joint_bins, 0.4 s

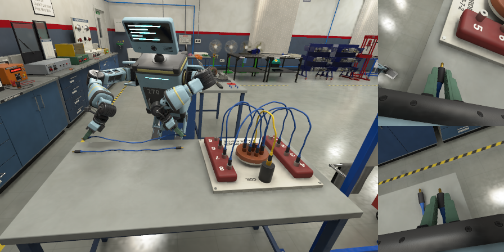R joints 118 15 -115 71 69 -93 -49, 631 -229 68, 23 -61 -76, -95 -30 -5, 15. L joints 129 26 -127 100 99 -99 4, 445 270 70, -23 60 -77, 89 44 8, 14. Torso joints 439. Base. Camera 1391 554 604, -87 -22 -44, -26 97 3

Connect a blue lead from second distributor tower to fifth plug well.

143 140 172 159 180 130 166 1 171 207 140 174 118 155 141 1 128 128 128 128
